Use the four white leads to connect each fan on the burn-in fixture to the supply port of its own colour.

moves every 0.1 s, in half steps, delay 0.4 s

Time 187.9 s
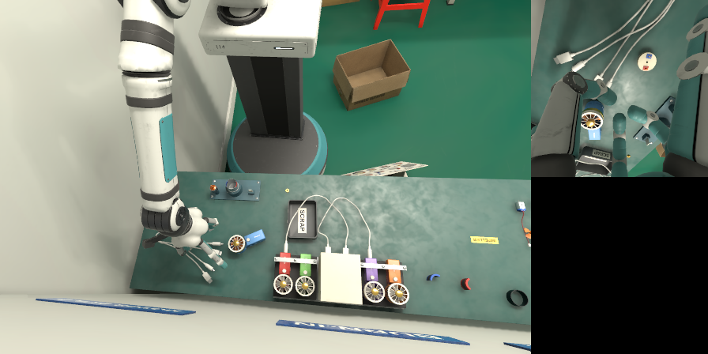C567 R424700285496600502549500587022t500481633i611464631m511515632r489515632l387463629e445570356

hold
hold
hold
hold
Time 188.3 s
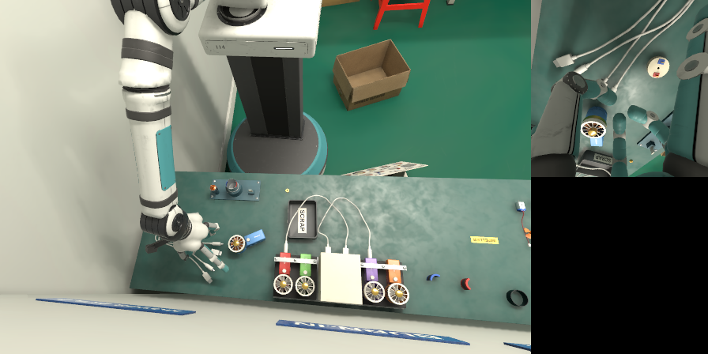C567 R424704283500600500549500587022t500481633i611464631m511515632r489515632l387463629e444572355

R501498503
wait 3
R496520505500498500500
R493540506
R493552506
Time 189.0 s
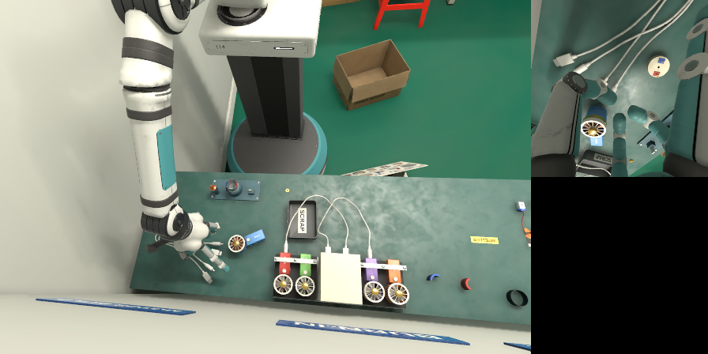C567 R425704283500600500549500587022t500481633i611464631m511515632r489515632l387463629e444572355

R493552506
R493550506500498500500
R496544505
R499536504
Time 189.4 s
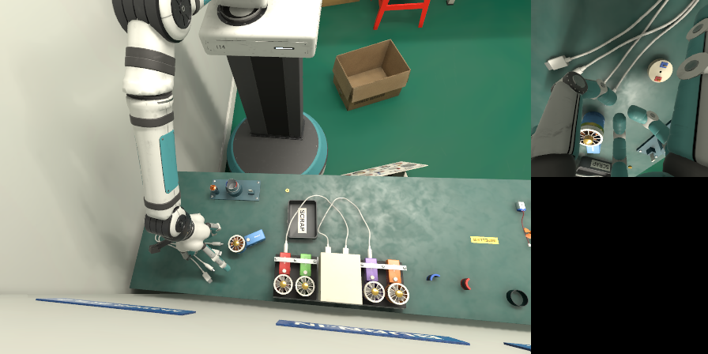C567 R424710284500600500548500588022t500481633i611464631m511515632r489515632l387463629e444575354

R502524501
R509512499
R518502499
R524502499i502499498
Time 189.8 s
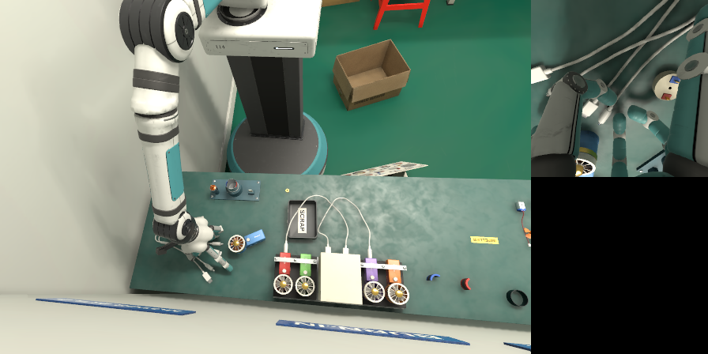C567 R423721285500600501547499588022t500481633i611464631m511515632r489515632l387463629e442583351

R527502498i502499497
R526502500r499501501
R524502499i501499499
R517502500i501499499
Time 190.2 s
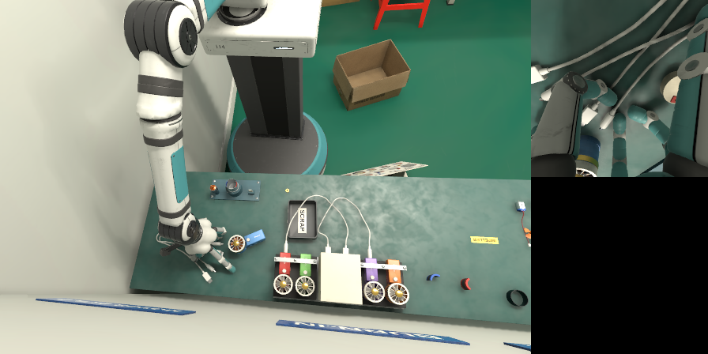C567 R426723284500600500547500588021t500481632i612464630m511515632r489515632l387463629e444585350

Ri502499498m499501501
Ri501500499
hold
hold
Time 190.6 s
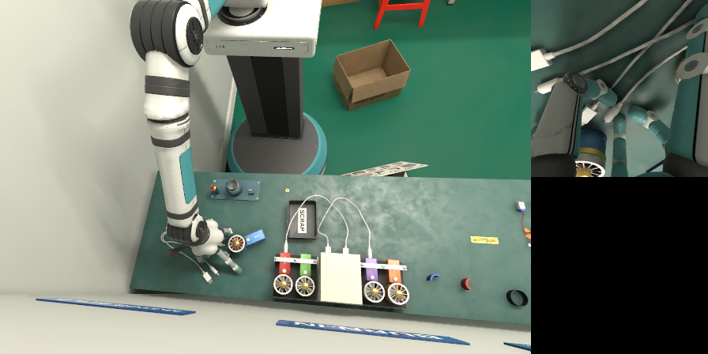C567 R430723283499600500547500588021t500481632i612464630m512515632r489515632l387463629e446585350

hold
R502496505m500501501
R504492506500498500500t500499501r498502502
R507492503498496499500t500500501r499501501
